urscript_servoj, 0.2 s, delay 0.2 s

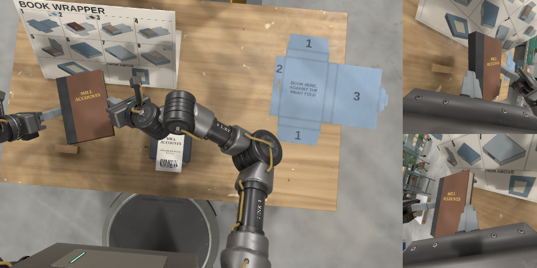R joints 56 11 -58 104 -67 -35 -55, 510 96 149, 30 67 -68, 54 -70 -47, 0. L joints 32 59 -28 130 -66 -15 -36, 468 248 148, 43 -56 -70, -1 -78 62, 0. Torso joints 805. Base. Camera 347 -171 1270, 8 1 -100, 8 -100 0
servoj([0.9831, 0.1919, -1.0180, 1.8227, -1.1678, -0.6190, -0.9649]) # right
rq_move(255) # right
servoj([0.5558, 1.0247, -0.4901, 2.2654, -1.1540, -0.2592, -0.6208]) # left
rq_move(255) # left
set_torso([0.805])
set_base([0.000, 0.000, 0.0000])

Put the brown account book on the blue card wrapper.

servoj([0.9802, 0.1899, -1.0171, 1.8282, -1.1622, -0.6188, -0.9662]) # right
servoj([0.5532, 1.0230, -0.4876, 2.2696, -1.1464, -0.2580, -0.6215]) # left
set_base([-0.002, 0.000, -0.0059])
